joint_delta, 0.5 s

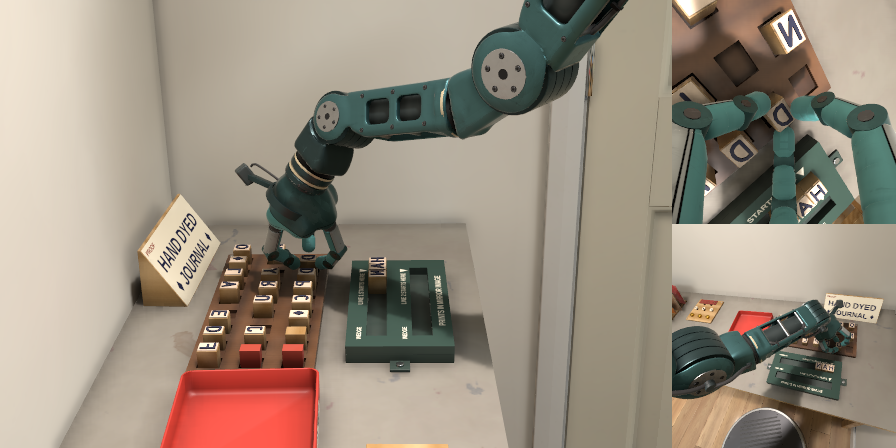R joints 60 28 48 21 -46 93, 323 -478 42, -19 -46 -87, -97 -6 25, 21, tips 0 -21 152, 13 8 150, -18 10 152. Torso joints 810. Camera 713 736 601, -31 -87 -37, -94 35 -3

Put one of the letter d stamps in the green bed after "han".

R498431700465377557484t500506498i499499500m508496497
